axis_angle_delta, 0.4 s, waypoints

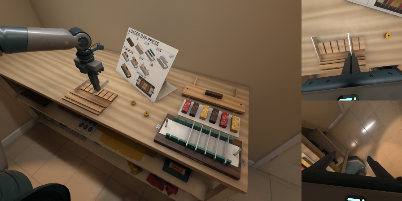R 432 -490 126, 0 0 -100, -87 -49 0, 128. L 583 458 85, 1 2 -100, -18 -98 -2, 3. Base. Camera 132 23 562, 67 20 -72, 29 -96 0

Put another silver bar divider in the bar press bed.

right position: 0.0 0.0 0.0; rotation: 0.91 -0.41 -0.01 0.1
left position: -4.6 -16.3 1.7; rotation: -0.83 0.55 0.04 0.7; gripper: 0.0
base: 0.0 0.0 0.0
